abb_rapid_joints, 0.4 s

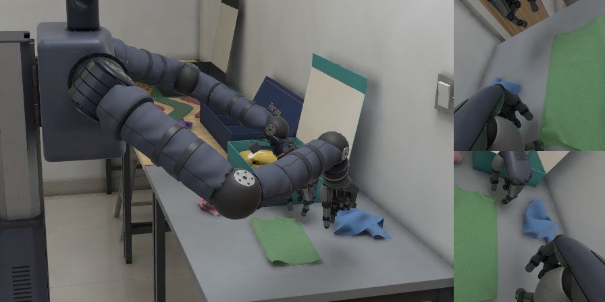R joints 52 38 -55 85 68 -65 -16, 593 -171 901, -7 -8 -99, 63 77 -10, 15, tips 16 26 124, 16 68 125, 6 44 73, -10 40 65, -21 39 59. L joints 70 28 -95 73 89 -36 -20, 597 55 837, 0 0 -100, -49 87 0, 19, tips 15 -23 124, 15 -70 126, 6 -43 75, -10 -40 66, -21 -39 59. Torso joints 741. Base. Camera -38 -1567 1556, 25 92 -31, 97 -25 2
T_ROB_R: MoveAbsJ [52.3,37.9,-55.2,84.7,68.3,-65.5,-15.6], vmax, fine, tool0;
T_ROB_R: g_MoveTo 14.9;
T_ROB_R: Set_thumb [15.6,26.1,123.9];
T_ROB_R: Set_index [15.6,68.3,124.8];
T_ROB_R: Set_middle [6.3,43.8,73.1];
T_ROB_R: Set_ring [-9.8,40.1,65.3];
T_ROB_R: Set_little [-21.4,38.8,59.0];
T_ROB_L: MoveAbsJ [69.8,27.6,-95.0,73.4,88.7,-35.8,-19.9], vmax, fine, tool0;
T_ROB_L: g_MoveTo 18.5;
T_ROB_L: Set_thumb [14.8,-23.3,124.5];
T_ROB_L: Set_index [15.1,-70.2,125.6];
T_ROB_L: Set_middle [6.2,-43.4,74.8];
T_ROB_L: Set_ring [-9.8,-40.3,66.5];
T_ROB_L: Set_little [-21.0,-38.7,59.3];
Set_torso [741.3];
Set_base [0.0,0.0,0.0];

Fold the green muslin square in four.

T_ROB_R: MoveAbsJ [50.6,40.1,-53.0,80.9,78.8,-64.4,-34.6], vmax, fine, tool0;
T_ROB_R: g_MoveTo 20.1;
T_ROB_R: Set_thumb [15.3,22.5,124.4];
T_ROB_R: Set_index [15.2,71.9,125.3];
T_ROB_R: Set_middle [6.6,43.8,74.7];
T_ROB_R: Set_ring [-10.1,40.0,66.6];
T_ROB_R: Set_little [-21.4,38.8,60.0];
T_ROB_L: MoveAbsJ [72.1,27.8,-93.6,76.3,93.5,-40.5,-27.2], vmax, fine, tool0;
T_ROB_L: g_MoveTo 20.3;
T_ROB_L: Set_thumb [14.9,-21.9,124.4];
T_ROB_L: Set_index [15.0,-71.7,125.8];
T_ROB_L: Set_middle [6.1,-43.3,75.0];
T_ROB_L: Set_ring [-9.8,-40.4,66.8];
T_ROB_L: Set_little [-20.8,-38.6,59.2];
